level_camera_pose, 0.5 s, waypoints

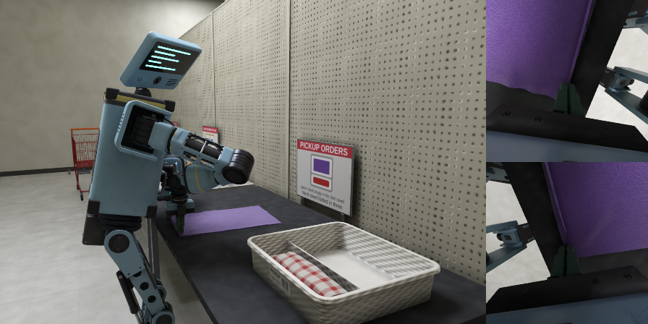R -265 494 1357, -2 100 1, 92 1 39, 3. L -353 493 1572, 0 100 -2, -92 -1 -40, 2. Base. Camera 1319, 0 16 99, 100 1 0
R434623589498600501592501539003 L412623643500600498408499460002 B500500500

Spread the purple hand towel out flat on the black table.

R434624588498600499592502539043 L411623643500600499408499460042
